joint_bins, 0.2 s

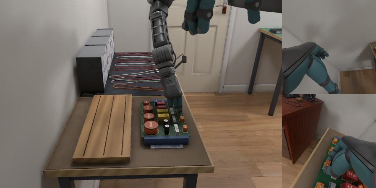R joints 23 65 -81 119 -121 27 168, 231 -147 46, -22 8 -97, 41 91 -2, 8, tips 15 31 124, 16 62 126, 6 46 63, -10 43 56. L joints 49 60 -30 135 59 -100 53, 449 242 459, 0 0 -100, -100 0 0, 96, tips 15 12 123, 21 -106 124, 4 -106 125, -13 -107 122. Torso joints 482. Base. Camera 702 497 514, -38 -81 -45, -90 43 -1

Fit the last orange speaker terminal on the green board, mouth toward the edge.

128 127 128 127 129 128 127 0 128 127 128 128 129 128 128 128 128 128 128 128 128 128 128 128 128 128 128 255 128 128 128 128 128 128 128 128 128 128 128 128 128 128 128 128
